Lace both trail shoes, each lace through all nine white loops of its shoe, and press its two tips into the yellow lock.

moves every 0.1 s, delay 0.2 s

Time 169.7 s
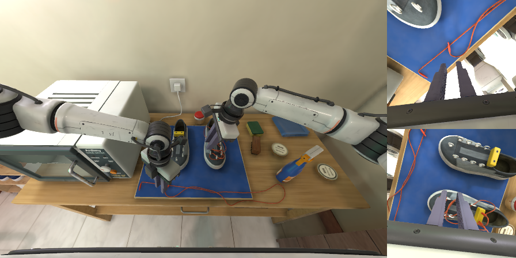C549 R515616330473596508493490599022e600555290 L471634293487598484579500438021e410540297 E500549

hold
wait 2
R500501500
R500502500
hold
hold
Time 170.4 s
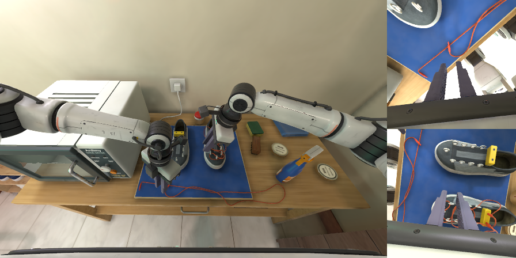C549 R514617329472596508502492600022e600557290 L471634294487598483579500438021e410540297 E500549

hold
L502509501500493500495
L504517503500486500500
L504519503500485500500
L503518503501486500500
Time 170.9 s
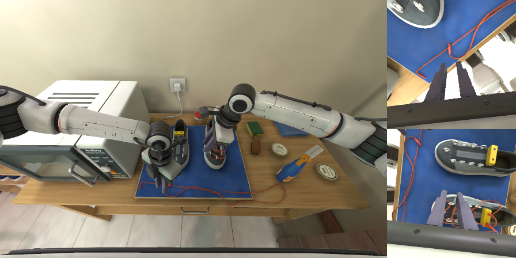C549 R514617329472596508502492600022e600557290 L471637294488598482583500444021e410541297 E500549

L503516502501491500500
L501512501
R501500500 L500509500
L500507501
L500504500
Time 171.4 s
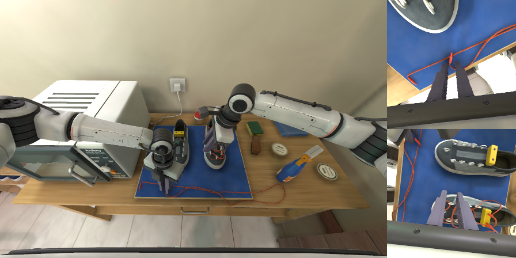C549 R514617329472596508502492600022e600557290 L473646295491598481591500459016e412548297 E500549

hold
hold
L500500500500500500483
hold
hold
hold
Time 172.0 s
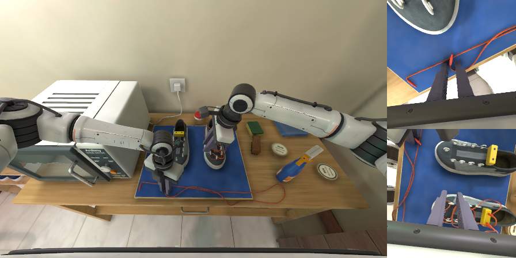C549 R514617329472596508502492600022e600557290 L473647295491598481591500459016e412548297 E500549

hold
hold
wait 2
L497476504501512497500
L493452508503524494500
L488446511504528493500
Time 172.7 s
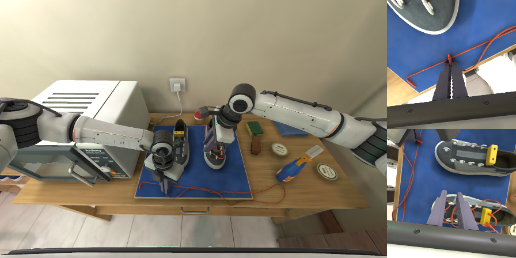C549 R514617329472596508502492600022e600557290 L472643296492598483588499452004e410546296 E500549

L483448514504528494500
L481448516503528495500e475468484
L481448516504528496500
L482448516505529496500
L482449516505529497500
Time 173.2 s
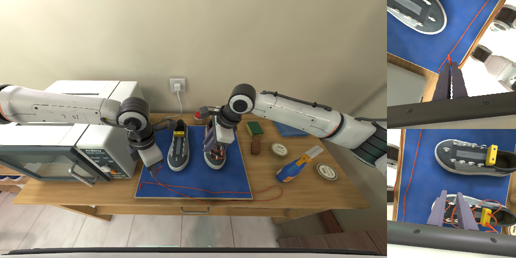C549 R514617329472596508502492600022e600557290 L464613304497600495550497414004e395529288 E500549

L482449516505528498500
L484448514505527498500
L487446511507520497500e486483479
L491445507508511497500e487482479
L495444503509504496500e491483481
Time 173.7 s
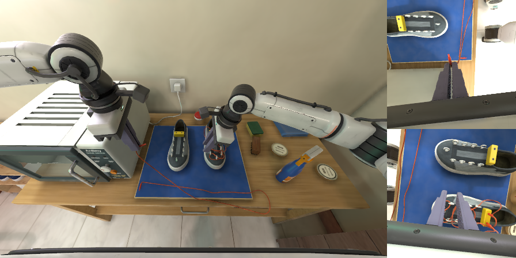C549 R514617329472596508502492600022e600557290 L455584311503600506503506400004e384518276 E500549

L498443501510501496500e492484482
L498443501510500495500e494485483
L499443501509500495500
L499443500509500495500
L498443500510500495500
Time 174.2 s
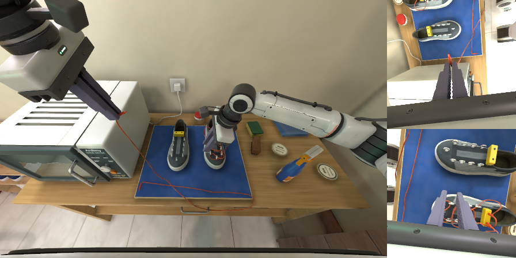C549 R514617329472596508502492600022e600557290 L453555312512597523500523403004e380511267 E500549

L498443501510500495500
L498443501510500495500e502484490
L499442501510499495500e504482490
L499450501508499496500e505485494
L498494506501500500500e503497502
